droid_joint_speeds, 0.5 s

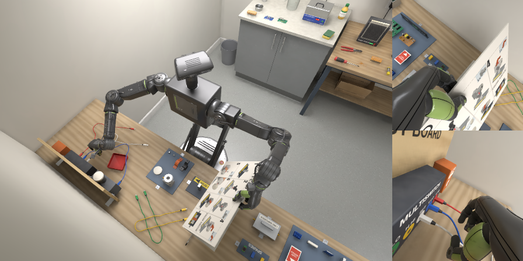R joints 75 46 -95 80 34 -95 133, 572 -433 92, 25 -23 -94, 2 -97 25, 14, tips 17 26 106, 17 67 108, 7 44 74, -10 40 65, -21 39 59. L joints 5 96 27 87 -79 93 -105, 413 502 405, 22 -66 -72, -49 -71 50, 0, tips 22 -46 121, 23 -59 124, 6 -52 122, -10 -43 56, -22 -42 51. Torso joints 437. Base. Camera 680 542 1364, -41 -34 -85, -57 82 -5

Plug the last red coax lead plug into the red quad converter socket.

[0.00, 0.02, 0.01, 0.04, 0.00, -0.03, 0.01, 0.86, 0.000, 0.000, 0.000, 0.000, 0.000, 0.000, 0.000, 0.000, 0.000, 0.000, 0.000, 0.000, 0.000, 0.000, 0.000, 0.00, 0.00, 0.00, 0.00, 0.00, 0.00, 0.00, 1.00, 0.000, 0.000, 0.000, 0.000, 0.000, 0.000, 0.000, 0.000, 0.000, 0.000, 0.000, 0.000, 0.000, 0.000, 0.000, 0.000, -0.001, 0.000, -0.002]
